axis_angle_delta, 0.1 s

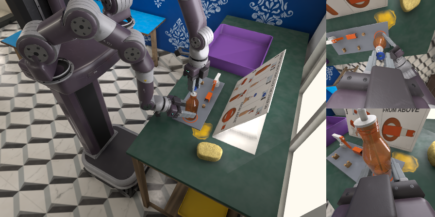R 464 117 59, 72 54 -43, 60 -80 0, 55. L 463 115 210, 0 0 -100, -34 -94 0, 25. Base. Camera 656 -504 814, -31 57 -76, 88 48 0

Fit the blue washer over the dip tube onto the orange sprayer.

right position: 0.0 0.0 0.0; gripper: 4.0
left position: 0.2 0.3 -1.8; gripper: 2.1
base: 0.0 0.0 0.0
